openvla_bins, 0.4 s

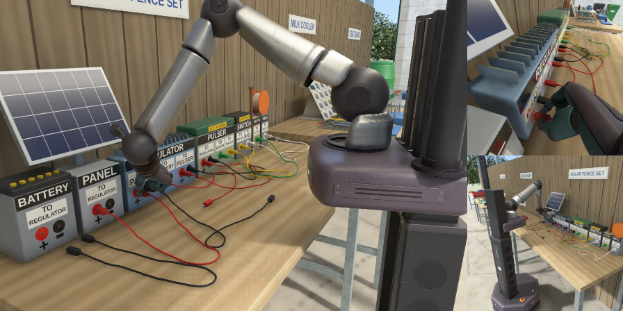R -250 98 999, -46 73 51, 54 -23 81, 0, tips 13 37 123, 16 59 125, 7 45 63, -10 43 56, -22 42 51. Base. Camera 425, 0 -96 -27

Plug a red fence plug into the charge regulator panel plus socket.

125 128 129 128 128 128 0 127 128 127 128 128 128 128 128 127 128 128 128 128 128 128 128 128 128
